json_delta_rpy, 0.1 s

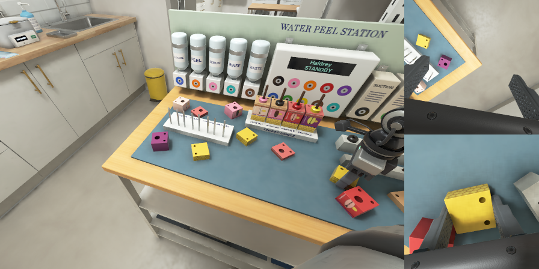R 214 -494 25, 0 0 -100, 41 -91 0, 51. L 335 68 440, 0 0 -100, 0 100 0, 110. Base. Head -20 45. Camera 116 -28 446, 67 -24 -71, -34 -94 0

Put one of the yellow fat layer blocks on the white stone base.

{"right": {"position": {"x": -0.1, "y": 0.0, "z": 9.1}, "grip": 0.40}}
